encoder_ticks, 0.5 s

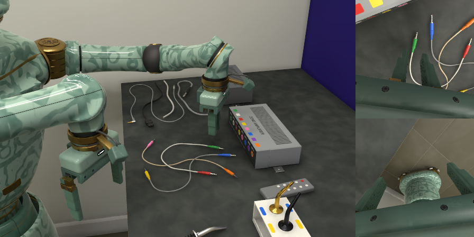R joints 128 19 -99 90 -106 106 -144, 555 -59 103, 0 0 -100, 0 -100 0, 110. L joints 98 45 -62 79 131 -139 90, 625 333 68, 0 1 -100, 13 -99 -1, 22. Torso joints 147. Camera 975 -460 574, -44 76 -48, 87 49 -3
3501,2269,919,3073,846,3249,406,110,3167,2561,1341,2944,3543,464,3077,22,147

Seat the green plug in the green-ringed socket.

3587,2279,946,3097,864,3305,401,110,3279,2592,1297,2987,3655,410,3155,22,107
